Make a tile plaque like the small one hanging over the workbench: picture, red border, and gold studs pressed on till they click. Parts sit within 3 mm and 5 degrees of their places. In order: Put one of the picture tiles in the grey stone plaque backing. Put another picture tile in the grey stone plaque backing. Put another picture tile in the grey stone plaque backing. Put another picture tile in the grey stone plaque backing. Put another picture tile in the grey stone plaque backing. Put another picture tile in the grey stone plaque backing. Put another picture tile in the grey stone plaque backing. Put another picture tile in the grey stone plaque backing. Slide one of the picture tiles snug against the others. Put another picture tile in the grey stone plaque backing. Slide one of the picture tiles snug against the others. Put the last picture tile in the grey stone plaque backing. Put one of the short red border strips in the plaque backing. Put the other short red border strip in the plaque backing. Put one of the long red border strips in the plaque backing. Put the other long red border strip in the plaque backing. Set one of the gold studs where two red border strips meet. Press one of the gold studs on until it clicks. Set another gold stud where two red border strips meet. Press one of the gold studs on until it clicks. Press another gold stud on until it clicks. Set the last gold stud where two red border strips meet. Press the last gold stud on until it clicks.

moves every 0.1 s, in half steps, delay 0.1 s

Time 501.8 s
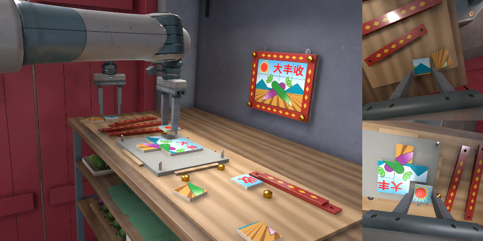C514 R493576516500600499448501585057e488499431 L425581588500600500409500458065e344497568

R500498494
hold
hold
R497514497502498501500
R497528497
R497536497
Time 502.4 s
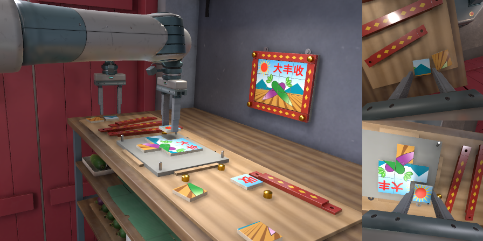C514 R493577515500600500447500585057e489500430 L425581588500600500409500458065e344497568

R499528497 L501496498
R497518497
R496508494 L499496497
R496502494
R498500495500500500510
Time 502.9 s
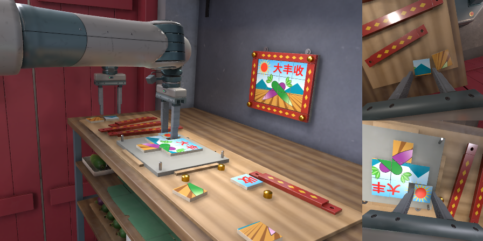C514 R493583515500600500447500585057e489503430 L426581588500600500409500458065e344497568

R497498497500500500505
hold
hold
L499498497
L499508497
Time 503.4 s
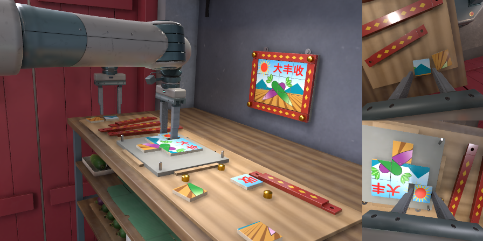C514 R493583515500600500447500585062e489503430 L425581588500600500409500458065e344497568

R499498497497498497500 L499518497500502500500
R502494496485498489500 L499522497
R503488493471500481500 L499518497
R504488484475500483500 L499510497
R507490479 L498502499500500500485
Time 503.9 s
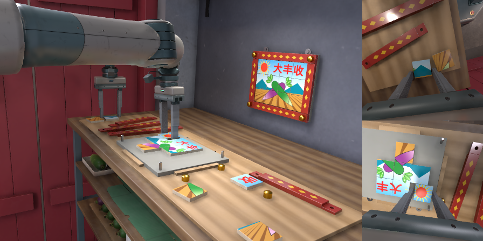C514 R493582514507599488447515584062e480502438 L425586588500600500409500459065e345498569

R513494475
R514496478
R507498483 L500496496
R502498490 L499494497
L496480498
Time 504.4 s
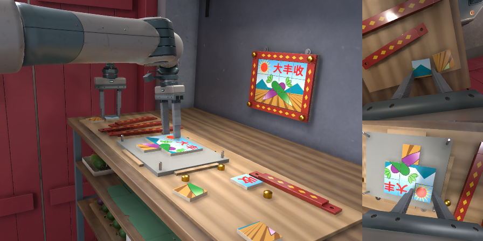C514 R496581511509599486447517583062e483501435 L426585588500600500409500459057e345498569

R500494496 L500462496500500500490
R499486497 L507442483500496500500
R497474497500502500500 L518432468500490500500
R499462487504506502500 L537442439500478500500e525480502
R505456467508510506500 L555462412500466500500e549476503
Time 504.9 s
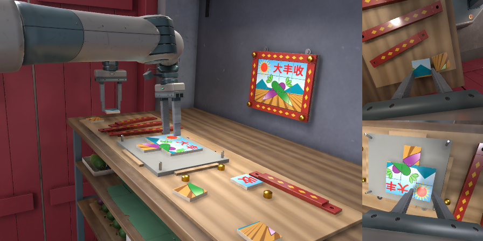C514 R495578510509599486448516584062e484499435 L428575583500600500412500453057e345495568

R518462436516520509500 L571482384500456500500e570478504
R526472402519528510506 L585492366500450500500e588482503
R532482372519538510500 L589496357498448499500e600482499
R536490354516544509500 L590498354498446499500
R537496346510548507500 L588498355498446499500
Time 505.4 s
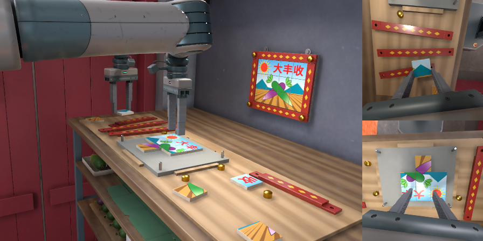C514 R501572489502600499468502595068e506493406 L447573555500600501435500424057e364490568

R538498344503550503500 L588498355498446499500
R538498344499550502500 L587498357498446499500e633488474
R538498344499550502500 L589498357498444499500e637486464
R538498343499550502500 L589498355498444499500e641484453
R539500341499550502500 L589498355498444499500e644488442
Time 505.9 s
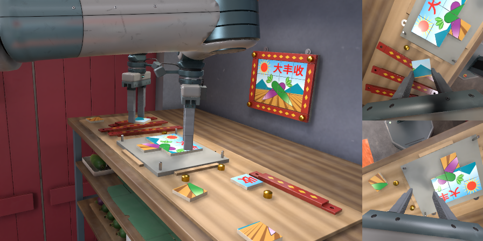C514 R509572459500600501502499600068e516491378 L464573526499600500468500405057e387487564

R538500343497548501500 L589496355501446498500e642488432
R538500344497548501500 L589498357501446498500e636496425
R538498344497548501500 L588498355499446497500e634498414
R538498344500550500500 L589498357498444499500e630498403
R539498347500548500500 L589500357498446499500e622502397
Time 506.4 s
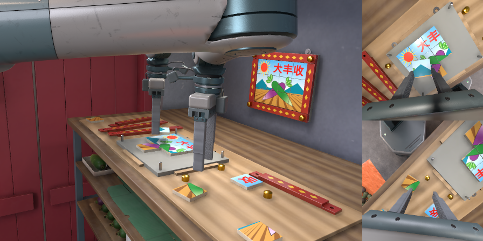C514 R518572424500600500539500592068e518490343 L484573494499600500510500400057e418485548

R538498349500548500500 L588504359499446497500e613508392
R535498361497544501500 L580508369499450497500e600514392
R528498377497540501500 L570510386499456497500e584514399
R520498411497530501500 L550508417499468497500
R512496442498518499500 L533506447499478497500
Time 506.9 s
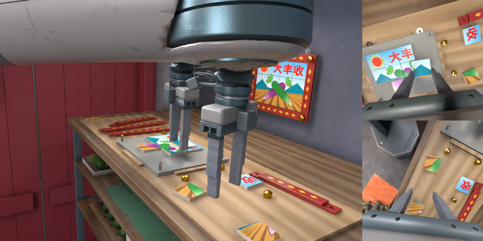C514 R526572392500600501568500573068e509492312 L503575464499600500547501412057e443486524

R505496472498508499500 L515504476
hold
R498498499
L497498501500500500500
hold
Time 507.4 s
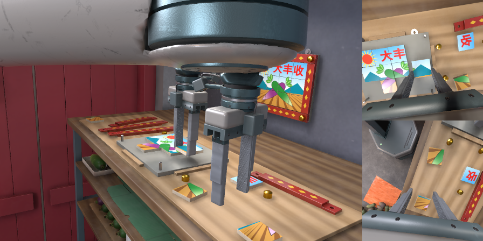C514 R527572387500600500572500569068e506492305 L506576460500600500553500415057e447487518

hold
hold
R497498503 L497498503
R496498505 L496498505
R496498505
hold
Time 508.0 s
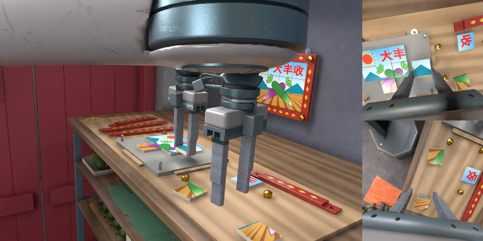C514 R527572387500600500572500569068e506492306 L506576460500600500553500415057e447487518

hold
R497496501
hold
L496504500
L494518500
L494530500500502500500
L494532500
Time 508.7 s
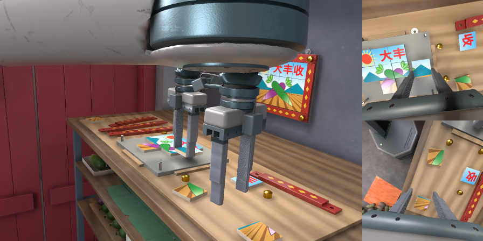C514 R527572387500600500572500569068e506492306 L505579460500600500552500415057e447489518

L496524500
L497516501
L497508501
hold
L497500501500500500510
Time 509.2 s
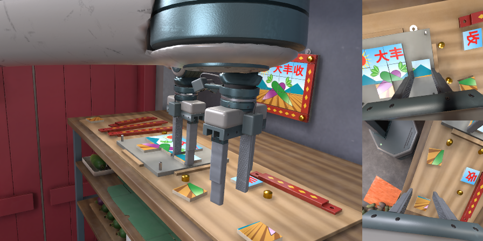C514 R527572387500600500572500569068e506492306 L505583460500600500552500415057e448491518

L497498501500500500505
hold
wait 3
L501498503
L509498508
L514496513506500502500
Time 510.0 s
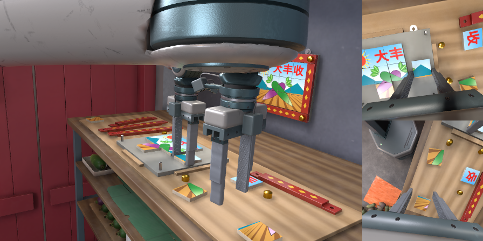C514 R527572387500600500572500569068e506492306 L505583460500600500552500415062e448491518

L511492511519500510500
L502490510530500517500
L493490512524500515500
L486494518e508488482
L484496523e494490508
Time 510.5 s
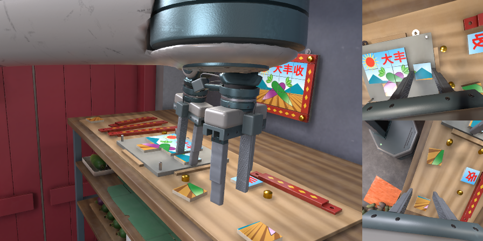C514 R527572387500600500572500569068e506492306 L507582462492599513551515415062e453490509

L485498520e493494512
L490498513e497504507
hold
L497496503
L497492501
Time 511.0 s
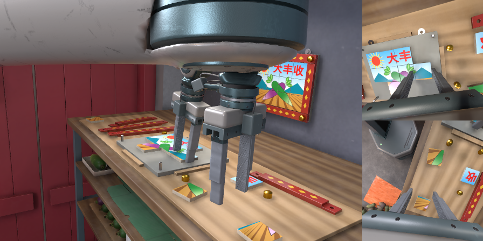C514 R527572387500600500572500569068e506492306 L505581466491599514551517416062e451488511

L498484499
R494498504 L496474500498502499500
R491498511 L489462511495510496500
R481498525e511494524 L475456528490522493500
R466498549e520490545 L451462555483542493500
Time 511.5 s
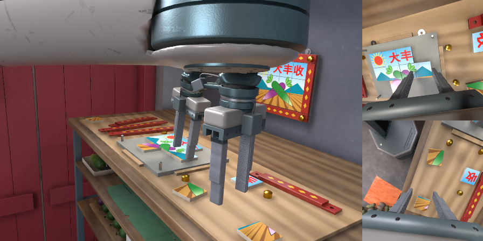C514 R526572388500600500572500569068e506492306 L505578466492599514550516415062e450486513

R453498571 L430474579479562493506
R442502591 L410486601480580496500e389504633
R437506597 L400494614484590497500e376510630
R439512593 L394496616491596501500e374508614
R447518580 L392498617497596501500e374510599
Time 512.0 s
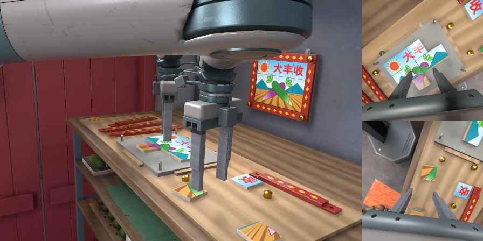C514 R515573406500600500572500569068e514490324 L487572487500600501497501400068e423484544

R461522557 L392498617499598502500e369512588
R474528535 L394498618502598501500e368512576
R487532516 L394498618502598501500e360514569
R495530507 L394498618502596501500e361514556
R497518501 L393498620501596503500e356514548
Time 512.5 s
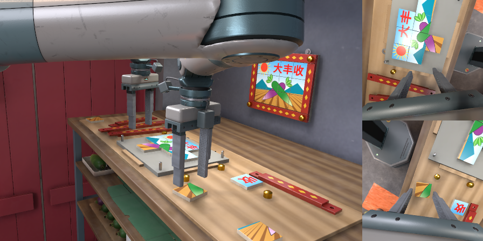C514 R509579416500600500572500569068e516493334 L464572513501600500429500430068e392487562

L394498618501598503500
L394498618502598501500
L394498618502598501500
L396498617502596501500
L398500613502594501500e372520500
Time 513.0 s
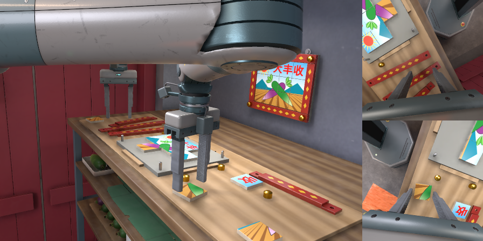C514 R509581416500600500572500569068e516494334 L443572538500600500400500490068e364491568

L400502612502594501500e381518493
L401506610502592501500
L406512604502586501500
L416516590502578501500
L436522569502560501500
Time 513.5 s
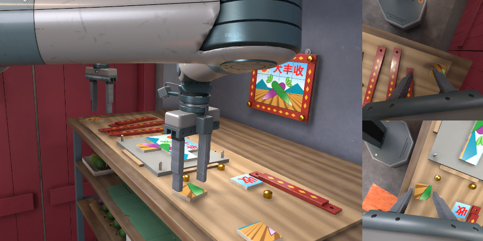C514 R509581416500600500572500569068e517494334 L419574566500600499422501562068e332497566

L457528545502540501500
L478530521502520501500
L492530508
L498520499
hold
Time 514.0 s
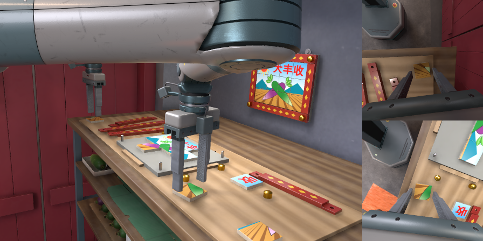C514 R509581416500600500572500569068e516494334 L412580574500600500439500579068e328499565

hold
hold
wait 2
R502500496 L502496496
R502500494 L502496494
hold
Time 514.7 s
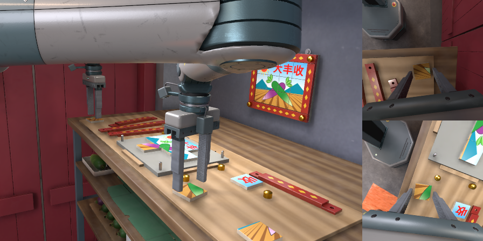C514 R509581416500600500572500569068e516494334 L412581574500600500439500579068e328500565

hold
hold
R498510499500502500500
R498520499
R499524497500502500500
R499520497
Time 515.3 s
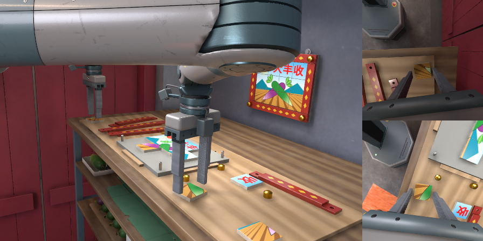C514 R509583416500600500573500569068e517495334 L412581573500600500439500579068e328500566

R499512497
R498504499500500500482
hold
R499498497
hold
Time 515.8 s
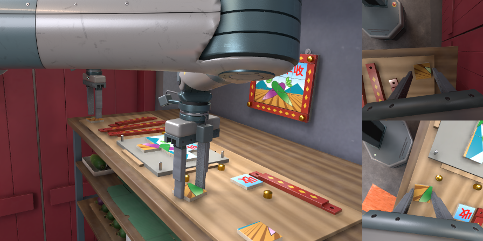C514 R509586416500600499573501569057e517496334 L412581573500600500439500579068e328500566

hold
hold
R499496497501500498490
R498482499
R497462501
R493442510502502501500
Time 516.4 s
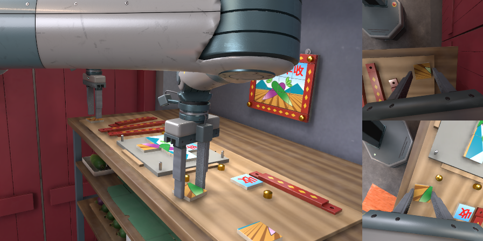C514 R509584416501600500573500569057e517495334 L412581573500600500439500579068e328500566

R485434526502504501500
R470444555499506502500e507466561
R453464585500510500500e510476600
R440484611500512500500e509482628
R429494626500514500500
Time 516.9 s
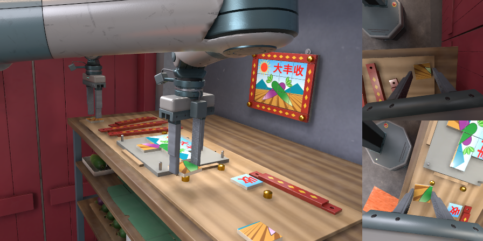C514 R503573428500600500576500565057e518489349 L412581573500600500439500579068e328499566

R425500636500516500500
R424504637502516501500
R429508626503514499500
R439510609503512499500
R453510580503510499500e477508590
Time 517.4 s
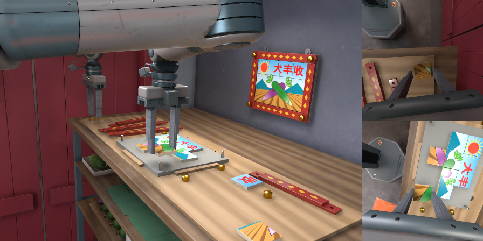C514 R488574458500600499583500556057e515490382 L412581573500600500439500579068e328500566

R469508552e483508560
R485504526e491506531
Re496506514
hold
hold
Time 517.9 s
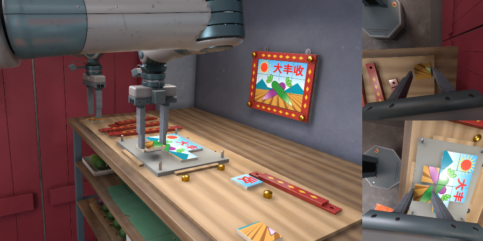C514 R482576467500600500585500553057e513491390 L412581573500600500439500579068e329499566

R499514497
R499528497
R499534497
R498528499
R497518501500502500500
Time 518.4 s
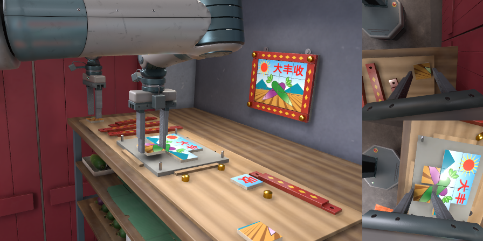C514 R482580467500600500585500553057e513494390 L412581573500600500439500579068e329499566

R497510503
R497504501
R498500499500500500510
R499498497500500500505
hold
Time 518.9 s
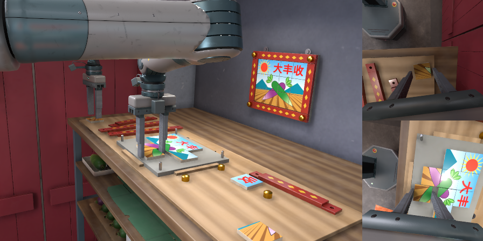C514 R482583468500600500585500552062e513495391 L412581573500600500439500579068e329499566

hold
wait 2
R499498497503500497500
R501494498511500485500
R504490500518500473500
R509488504517500475500e497476501
